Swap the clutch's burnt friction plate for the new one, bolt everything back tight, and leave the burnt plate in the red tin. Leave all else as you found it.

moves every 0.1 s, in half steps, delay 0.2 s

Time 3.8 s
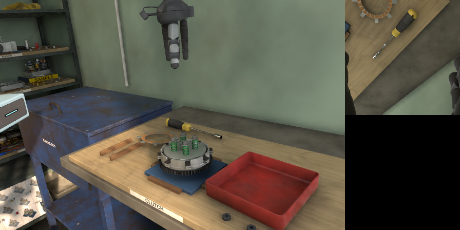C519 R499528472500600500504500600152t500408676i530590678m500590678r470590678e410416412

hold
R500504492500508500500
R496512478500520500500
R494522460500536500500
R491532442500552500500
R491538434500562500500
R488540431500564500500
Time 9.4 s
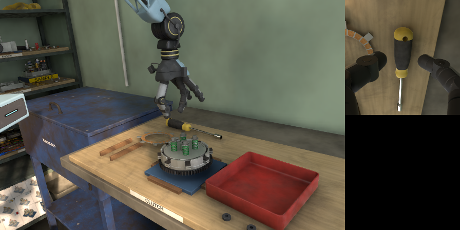C519 R495573476500600500566500575045t500465676i530624657m500533678r470624657e424428426

R501536498
R500534500
R500528500
R500520500
R500514500
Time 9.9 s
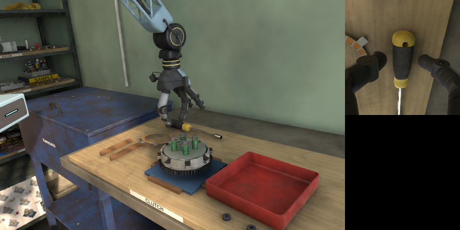C519 R495582475500600499566501575045t500465676i530624657m500533678r470624657e428432427

R500508500
hold
hold
Rt500502500m500498500
Rt500506500m500495500
Rt500509500m500492500
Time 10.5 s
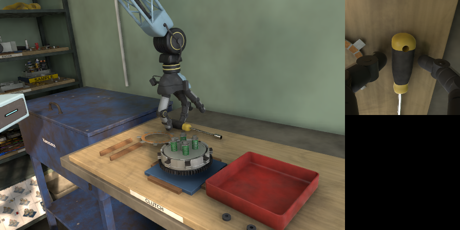C519 R495584475500600500566500575045t500465676i530624657m500533678r470624657e429433428

Rt500511500m500490500
Rt500502499m500497499
Rt500504499i500495505m500493498r500495505
R500498500t500504498i500493506r500493506
R499486498i500493506m500493498r500493506
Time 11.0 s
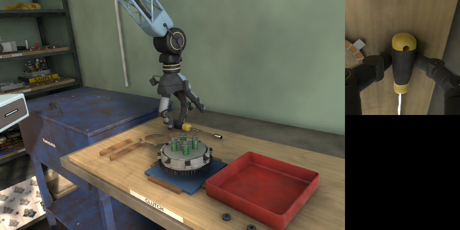C519 R495584475500600500566500575030t500472676i530624657m500526678r470624657e429433428

R501468496t500505499i500491507r500492506
R506444492502500499500i500496503r500492506
R511424488500500500500i500498501r500492506
R522408481494500493500r500492505
R528402475490500488500
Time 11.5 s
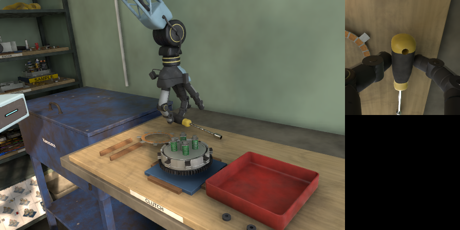C519 R496574474500600500566500575028t500473676i530609669m500525677r470612667e424428424

R540402465487500485500i500504498r500496502
R551408454485500486500r500495503
R561422446485500486500
R565434443485500486500i500500499r500495502
R563448444487500485500i500497502
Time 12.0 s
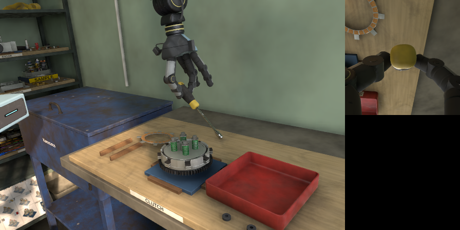C519 R508550464512599490566500576028t500473676i530610669m500525677r470603672e414420424

R558460450488500487500i500495503r500498501
R548470459i500494503
R538476468i500497502
R520486482499500498500i500497502
Ri500496502
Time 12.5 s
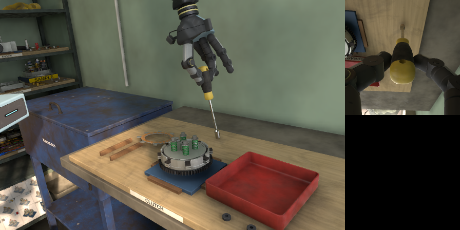C519 R522540452520596483566500576028t500473676i530604672m500525678r470600674e414420422

R498498501i500499500
Ri500499500
Ri500499500
hold
R499496498500508500500t500508498i500501500m500488497r500502499
